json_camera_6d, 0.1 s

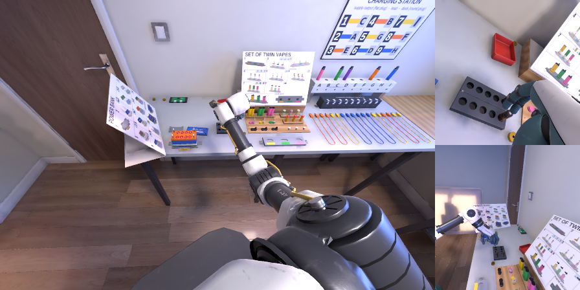R 76 -109 818, -2 66 75, 13 -75 65, 58, tips 15 11 124, 24 83 125, 6 83 125, -10 40 66, -21 39 60. Base. Head -32 47. Camera 646, 2 -66 -75
{"arm": {"position": [0.076, -0.109, 0.818], "rotation": [-0.991, -0.113, 0.075, 0.134, -0.747, 0.652], "gripper": 0.058, "thumb": [0.015, 0.011, 0.124], "index": [0.024, 0.083, 0.125], "middle": [0.006, 0.083, 0.125], "ring": [-0.010, 0.040, 0.066], "little": [-0.021, 0.039, 0.060]}, "base": [0.000, 0.000, 0.000], "head": [-0.560, 0.820]}

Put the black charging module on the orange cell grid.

{"arm": {"position": [0.077, -0.109, 0.816], "rotation": [-0.991, -0.113, 0.075, 0.134, -0.747, 0.651], "gripper": 0.058, "thumb": [0.015, 0.010, 0.124], "index": [0.024, 0.083, 0.125], "middle": [0.006, 0.083, 0.125], "ring": [-0.010, 0.040, 0.065], "little": [-0.021, 0.039, 0.059]}, "base": [0.004, -0.002, 0.008], "head": [-0.559, 0.821]}
